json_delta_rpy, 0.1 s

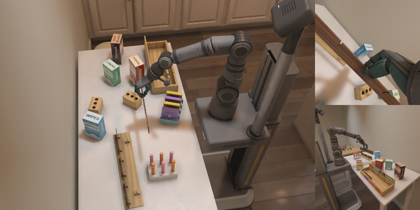R 453 -33 234, 2 0 -100, 100 7 2, 0, tips 13 34 104, 18 44 105, 2 44 105. Base. Camera 542 996 1373, -10 -64 -76, -99 15 1

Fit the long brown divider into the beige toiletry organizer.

{"arm": {"position": {"x": -8.4, "y": -22.0, "z": 0.1}}}
